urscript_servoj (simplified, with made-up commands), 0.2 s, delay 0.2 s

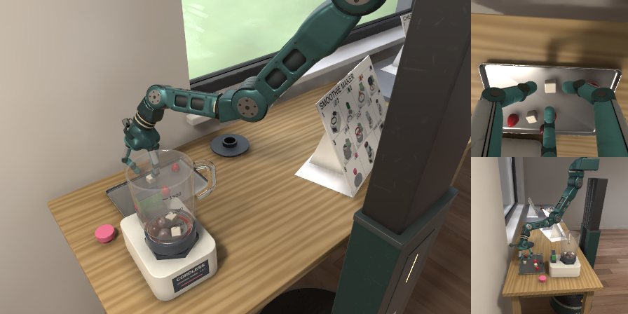R joints -28 31 59 25 -57 140, 525 284 56, 0 0 -100, -49 -87 0, 46, tips 0 -31 152, 27 16 152, -27 16 152. Torso joints 825. Base. Camera -329 646 742, 62 -51 -59, -65 -76 -2
servoj([-0.4940, 0.5370, 1.0239, 0.4307, -0.9875, 2.4408])
rq_move(175)
set_thumb([0.000, -0.031, 0.152])
set_index([0.027, 0.016, 0.152])
set_middle([-0.027, 0.016, 0.152])
set_torso([0.825])
set_base([0.000, 0.000, 0.0000])

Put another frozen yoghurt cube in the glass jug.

servoj([-0.4968, 0.5297, 1.0318, 0.4191, -0.9804, 2.4592])
set_index([0.028, 0.016, 0.152])
set_base([0.000, 0.000, -0.0002])
